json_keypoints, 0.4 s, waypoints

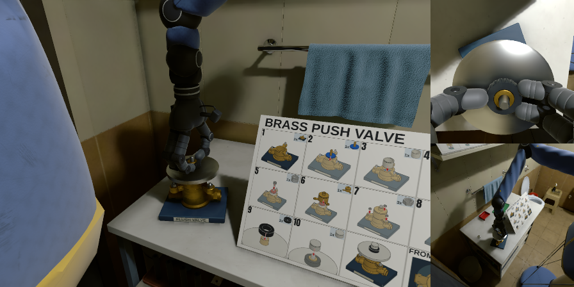R 629 22 928, -1 0 -100, -98 18 1, 32, tips 0 -28 158, 15 27 160, -15 26 160. Camera 69 -281 1276, 84 36 -42, 37 -93 -4
{"arm": {"points": [630.3, 22.2, 1048.4, 654.9, 17.2, 928.1, 603.3, 26.7, 928.6], "thumb": [0.0, -28.2, 157.9], "index": [15.2, 27.2, 160.3], "middle": [-15.2, 26.4, 160.4]}}

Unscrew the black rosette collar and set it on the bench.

{"arm": {"points": [629.4, 21.8, 1050.4, 644.5, 32.9, 930.3, 613.7, 10.5, 930.4], "thumb": [0.0, -16.8, 152.6], "index": [15.2, 16.3, 155.7], "middle": [-15.2, 14.9, 155.8]}}
